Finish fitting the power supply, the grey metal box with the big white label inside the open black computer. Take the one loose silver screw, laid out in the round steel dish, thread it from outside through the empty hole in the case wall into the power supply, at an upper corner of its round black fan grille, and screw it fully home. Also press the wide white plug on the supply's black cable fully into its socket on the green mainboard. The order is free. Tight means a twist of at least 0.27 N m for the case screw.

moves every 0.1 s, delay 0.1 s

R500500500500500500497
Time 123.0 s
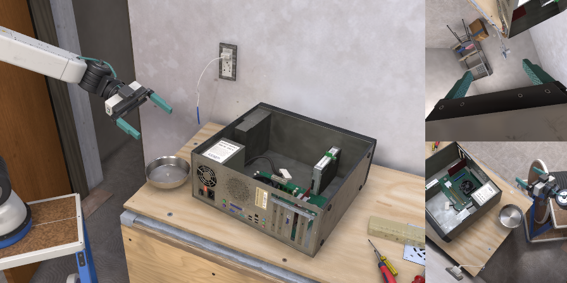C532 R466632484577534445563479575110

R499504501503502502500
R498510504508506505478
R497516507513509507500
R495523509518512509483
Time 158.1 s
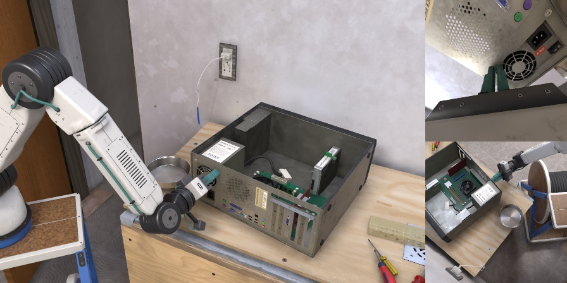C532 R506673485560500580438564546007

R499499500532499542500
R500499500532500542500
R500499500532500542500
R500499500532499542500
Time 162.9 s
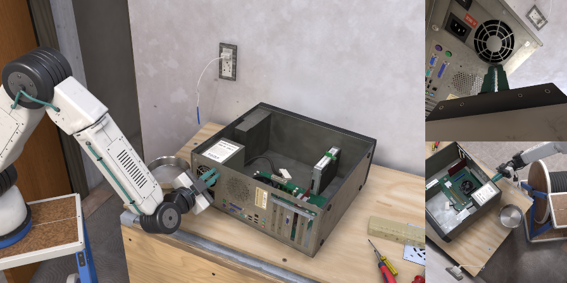C532 R506673485560500580440434545007

R499500501502499503500
hold
hold
R499500501501500500510
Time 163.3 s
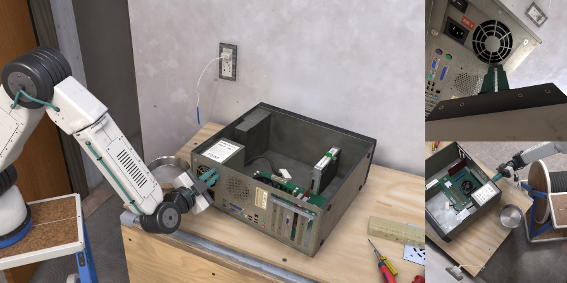C532 R506673485559500580441432544007

R499500501501500500508
hold
hold
hold
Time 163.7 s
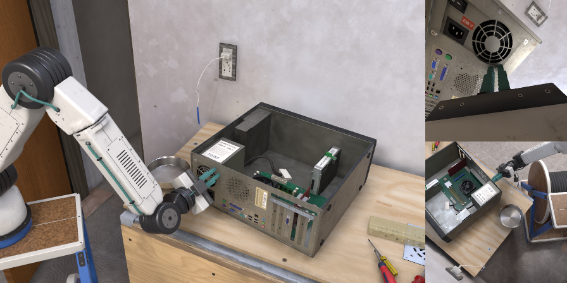C532 R506673485560499580441432543017

hold
R500500500498500499500
R501499500492500490500
R501497499485499479500
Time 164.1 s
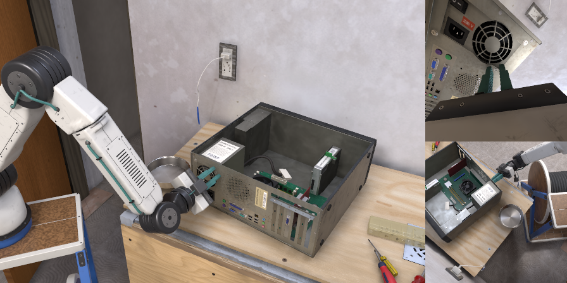C532 R506673485560500580439435545015

R500496499477499468500
R499495500470500460500
R498496501468501457500
R498497502469500458500
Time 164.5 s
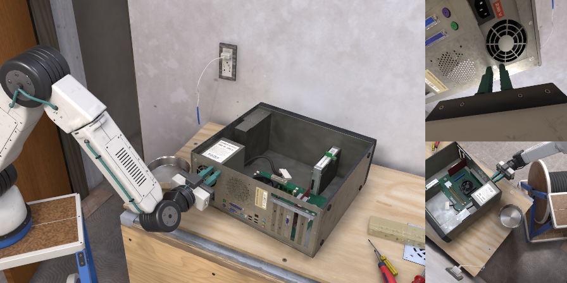C532 R506671485559500581420493559015

R498498502475500466500
R498498502482500476500
R499499502491500488500
hold
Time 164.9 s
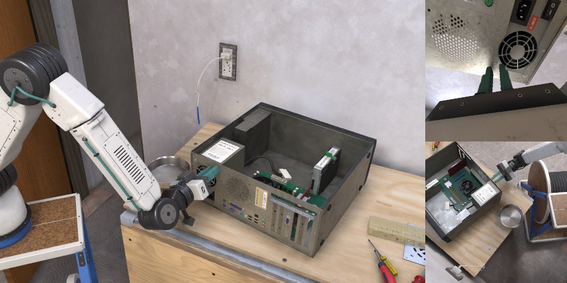C532 R505670486559500580429547552015

hold
R500500500500500500500
hold
hold
hold
R500500501
hold
R500500501500500500485
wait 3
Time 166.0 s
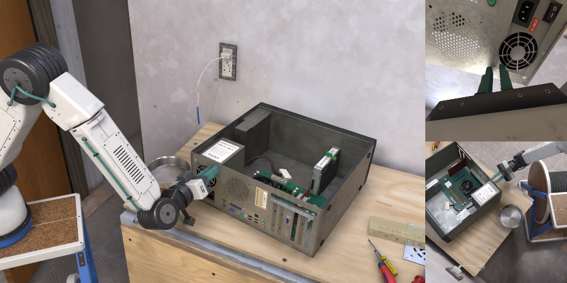C532 R505670486560500580430549552016

hold
hold
hold
R501503500500500501500
R502504500501500503500
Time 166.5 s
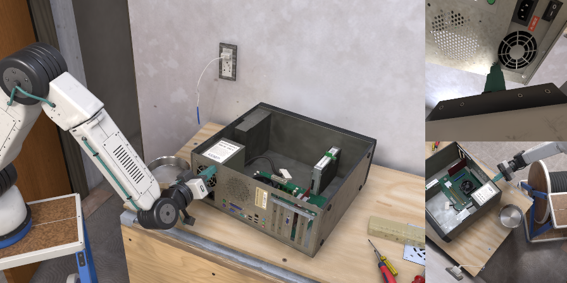C532 R505670486559499580430549552000

R502504499503500505500
R503505499504500507500
R503505499505500509500
R503506499505500510500
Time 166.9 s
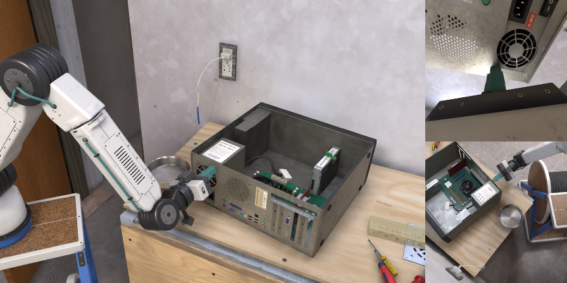C532 R505670486559499581426541554000

R503506499503501507500
hold
hold
R501503500497501499500
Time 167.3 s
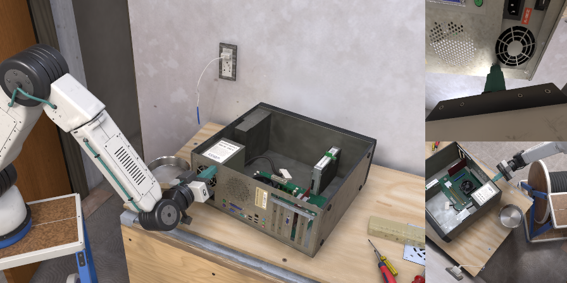C532 R505670486559498581424533556000

R499500501495501497515
R499499501
R500499500
hold
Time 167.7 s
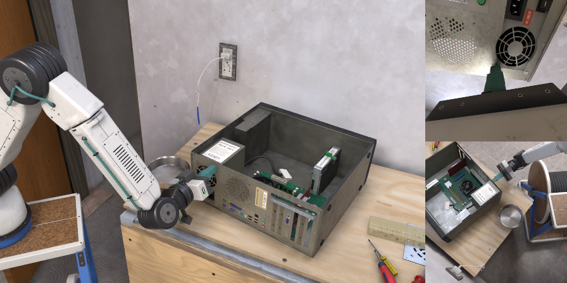C532 R505670486559500581425537555000

hold
hold
R500500500499500499500
R500501500497500495500
R500502500494500491500
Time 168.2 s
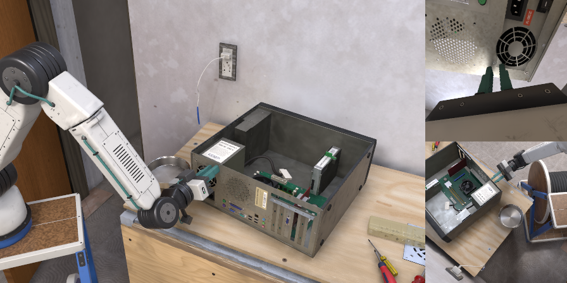C532 R505670486559500581425538555015

R500503500494500492500
R500502500495500494500
hold
R500500501499500499500
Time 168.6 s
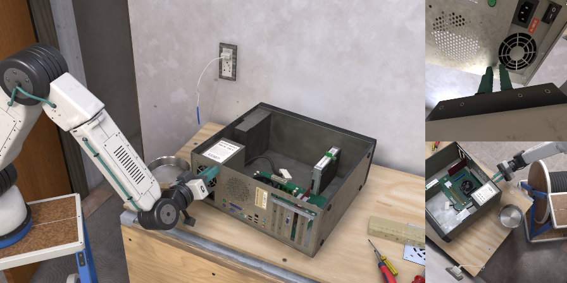C532 R505671486559500581431551551015

hold
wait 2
R501500500
R501500500501500501500
hold
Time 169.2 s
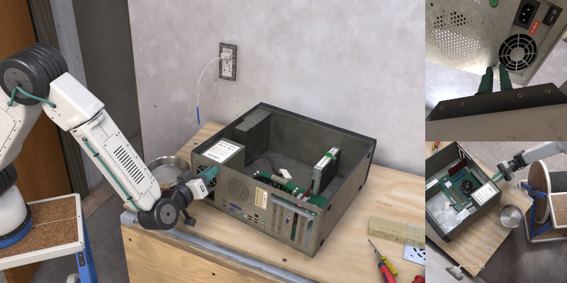C532 R505671486559500580431552551015

R501500501500500500485
hold
hold
hold
R500501501
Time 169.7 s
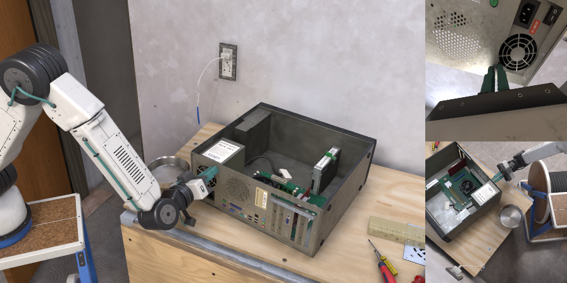C532 R505671486560500580431551551007

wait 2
R501502500501499501500
hold
R502503500502500503500
R502504500503501506500
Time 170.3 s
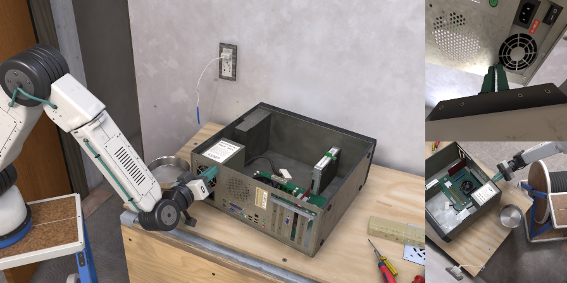C532 R505671486559499581430550551007

R502504499504500508500
R502504500505500509500
R502504500503500507500
hold
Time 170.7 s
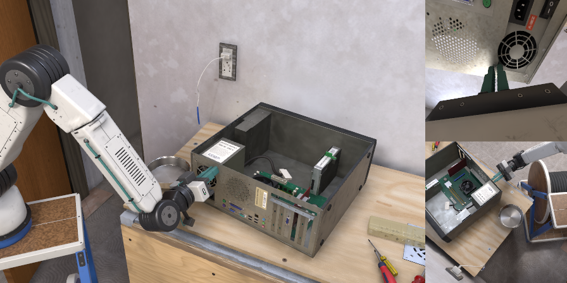C532 R505671486559499581426540554007

hold
R502505500501501503500
R502506500502501505500
R502507499503500507500
